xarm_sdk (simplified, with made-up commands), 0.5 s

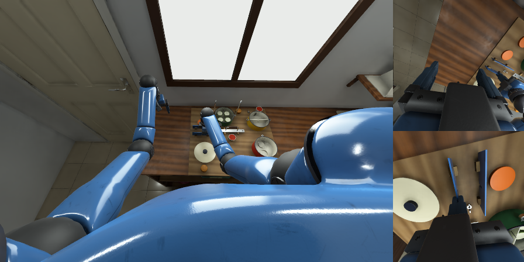R 527 -193 55, 0 1 -100, 96 -27 0, 2. L 634 74 246, 0 0 -100, 0 -100 0, 94. Base. Camera 94 -17 893, 48 -13 -87, -25 -97 0
right.set_servo_cartesian([527.2, -192.9, 54.8, -179.8, -0.3, 74.1])
right.set_gripper_position(16)
left.set_servo_cartesian([633.8, 74.0, 246.2, -180.0, 0.0, 0.0])
left.set_gripper_position(850)
base.move(0.0, 0.0, 0.0)

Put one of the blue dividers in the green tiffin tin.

right.set_servo_cartesian([527.5, -194.4, 85.1, -179.9, -0.3, 71.2])
right.set_gripper_position(1)
left.set_servo_cartesian([633.8, 73.9, 246.2, -180.0, 0.0, 0.0])
